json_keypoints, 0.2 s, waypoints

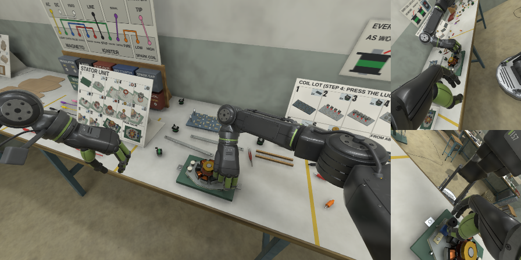R 445 -68 864, 0 2 -100, -100 -1 0, 30, tips 17 20 124, 24 65 125, 6 64 125, -10 40 66, -21 39 59. L 360 254 1005, -1 1 -100, -36 93 1, 24, tips 15 -27 124, 24 -66 125, 6 -66 126, -10 -41 66, -21 -39 60. Base. Head 6 41. Camera 107 11 1381, 75 7 -66, 10 -100 0
{"right": {"points": [444.7, -69.9, 983.7, 469.5, -67.6, 863.7, 419.9, -68.0, 863.7], "thumb": [16.7, 20.4, 124.5], "index": [23.5, 65.4, 125.2], "middle": [6.0, 64.4, 125.4], "ring": [-9.7, 40.0, 66.0], "little": [-21.0, 39.4, 59.3]}, "left": {"points": [361.2, 252.7, 1125.4, 352.2, 273.9, 1005.6, 367.8, 233.2, 1005.2], "thumb": [14.9, -27.4, 124.3], "index": [23.9, -66.4, 125.1], "middle": [6.0, -65.7, 125.6], "ring": [-10.0, -40.6, 66.1], "little": [-21.2, -39.0, 59.7]}, "base": [0.0, 0.0, 0.000], "head": [0.099, 0.719]}

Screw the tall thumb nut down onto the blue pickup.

{"right": {"points": [444.0, -68.9, 982.3, 461.4, -79.8, 862.3, 428.4, -56.0, 862.3], "thumb": [14.8, 21.9, 124.3], "index": [23.5, 57.5, 125.3], "middle": [6.0, 55.9, 125.4], "ring": [-9.7, 39.9, 66.0], "little": [-21.6, 39.5, 58.8]}, "left": {"points": [361.5, 252.3, 1125.2, 352.4, 273.7, 1005.5, 368.2, 232.8, 1005.0], "thumb": [14.7, -26.9, 124.3], "ring": [-10.0, -40.7, 65.2], "little": [-20.9, -38.9, 59.7]}, "base": [0.0, 0.2, 0.000], "head": [0.101, 0.718]}
